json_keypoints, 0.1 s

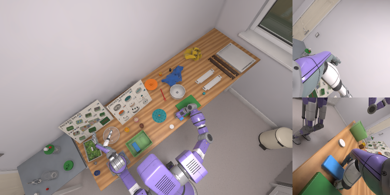R 407 -467 17, 34 -6 -94, 1 100 -7, 32, tips 15 14 124, 15 79 125, 6 43 74, -10 40 66. L 554 150 536, 84 -53 -12, -53 -84 -3, 96, tips 15 12 123, 21 -106 124, 4 -106 125, -13 -107 122. Base. Camera 202 -55 1471, 36 -17 -92, -61 -79 -9
{"right": {"points": [366.6, -459.1, 129.6, 407.2, -492.6, 18.7, 407.5, -441.1, 15.3], "thumb": [15.1, 14.5, 124.2], "index": [14.6, 79.0, 125.3], "middle": [6.1, 43.3, 73.9], "ring": [-10.0, 40.4, 65.7]}, "left": {"points": [453.5, 213.3, 549.9, 523.4, 101.0, 534.1, 585.4, 199.0, 537.5], "thumb": [15.0, 12.0, 123.1], "index": [21.1, -105.6, 124.2], "middle": [4.0, -106.2, 125.3], "ring": [-12.5, -106.9, 121.5]}, "base": [0.0, 0.0, 0.000]}

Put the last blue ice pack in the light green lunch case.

{"right": {"points": [366.6, -459.2, 129.7, 407.2, -489.6, 18.6, 407.5, -444.3, 15.6], "thumb": [15.1, 19.5, 124.2], "index": [14.6, 74.0, 125.3], "middle": [6.1, 43.3, 74.0], "ring": [-10.5, 40.8, 65.5]}, "left": {"points": [453.6, 213.3, 549.8, 523.5, 100.9, 533.9, 585.5, 198.9, 537.4]}, "base": [-0.1, 0.0, 0.000]}
